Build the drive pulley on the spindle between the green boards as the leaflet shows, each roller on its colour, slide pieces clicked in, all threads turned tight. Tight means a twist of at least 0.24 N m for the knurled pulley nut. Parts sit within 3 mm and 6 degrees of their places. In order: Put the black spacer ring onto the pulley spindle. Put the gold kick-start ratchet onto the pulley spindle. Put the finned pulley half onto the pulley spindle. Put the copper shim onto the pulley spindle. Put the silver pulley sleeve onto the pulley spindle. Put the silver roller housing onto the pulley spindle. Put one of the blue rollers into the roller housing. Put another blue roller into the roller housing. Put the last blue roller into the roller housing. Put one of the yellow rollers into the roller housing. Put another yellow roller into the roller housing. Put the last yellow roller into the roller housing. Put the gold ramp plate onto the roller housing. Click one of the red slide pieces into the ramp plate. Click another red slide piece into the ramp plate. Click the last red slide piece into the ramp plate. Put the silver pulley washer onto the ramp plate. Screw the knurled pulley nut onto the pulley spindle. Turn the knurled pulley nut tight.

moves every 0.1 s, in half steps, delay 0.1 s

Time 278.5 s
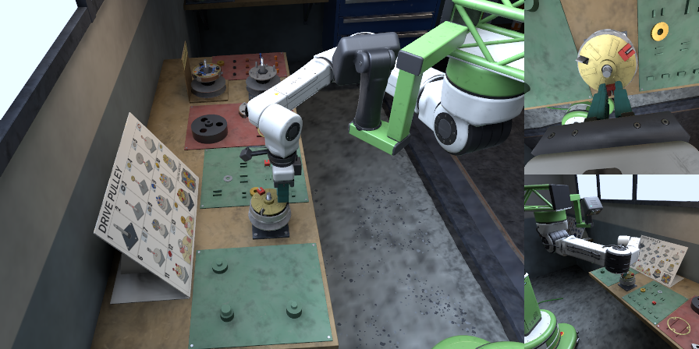C543 R504706447500600500495500600015e560638507

R502508500499500514500
R500508498500500520500
R500510498499500518500
R498512500499500512500
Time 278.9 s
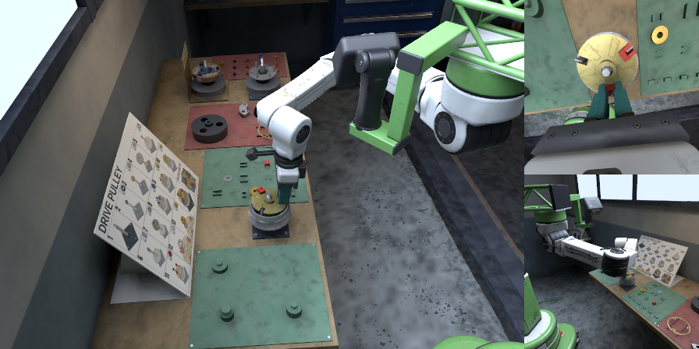C543 R505707446488599500495500600015e565640509

R498516500
R498518500500500502500
hold
hold
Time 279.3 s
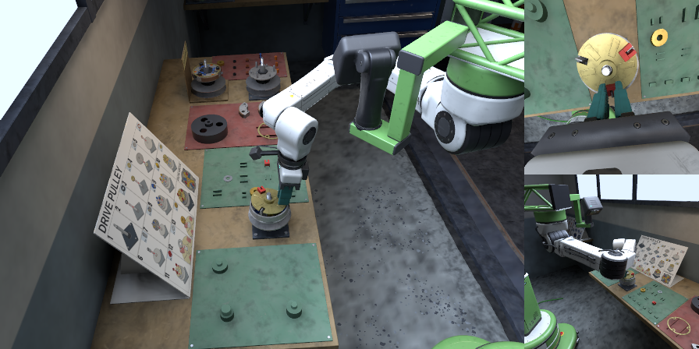C543 R505708446485599499495500600015e566640510

R500508500500498496500
R500500500499498492500
R500494500501498482500
R500490500502498474500
